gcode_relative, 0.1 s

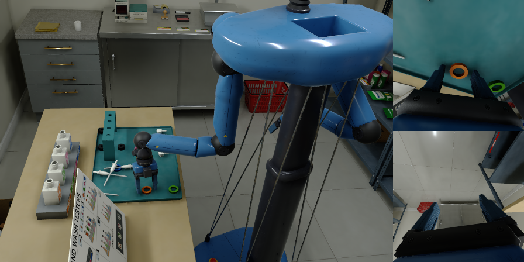R 211 -215 129, 52 0 -85, 0 100 0, 94. L 159 487 21, -21 1 -98, -5 -100 0, 62. Base. Camera -945 868 1160, 72 -39 -58, -43 -90 7

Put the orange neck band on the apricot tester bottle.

T2 G91 G1 X-0.4 Y0.2 Z0.0 A0.0 B0.0 C0.0 S24.5
